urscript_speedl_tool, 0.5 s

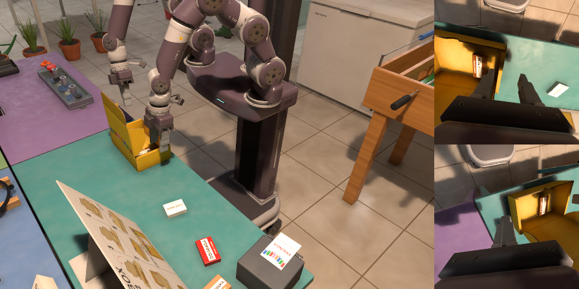R -329 650 1094, 15 94 -31, 58 -34 -74, 0. L -181 671 868, -9 99 -6, 63 1 -78, 52. Base. Camera 765, 1 61 79, 100 -2 0

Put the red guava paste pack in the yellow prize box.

speedl(in_tool([0.001, 0.000, 0.000, 0.00, 0.00, 0.00]), a=5) # right
rq_move(255) # right
speedl(in_tool([-0.048, 0.215, 0.014, -0.08, 0.00, -0.67]), a=5) # left
rq_move(47) # left
set_base([0.000, 0.000, 0.000])
